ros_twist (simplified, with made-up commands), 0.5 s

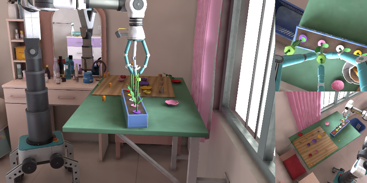R 433 -717 1004, 1 0 -100, 47 88 1, 26, tips 0 -19 199, 17 10 200, -17 10 199. Base. Camera 22 -1792 1253, 35 89 -28, 93 -36 2

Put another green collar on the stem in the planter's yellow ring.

twist: {linear: {x: 0.080, y: 0.122, z: 0.160}, angular: {x: -0.04, y: -0.06, z: 0.40}}
gripper: {position: 0.027}
thumb: {thumb_x: 0.000, thumb_y: 0.001, thumb_z: 0.002}
index: {index_x: 0.000, index_y: 0.000, index_z: 0.000}
middle: {middle_x: 0.000, middle_y: 0.000, middle_z: 0.000}
cmd_vel: {linear: {x: 0.000, y: 0.000}, angular: {z: 0.000}}
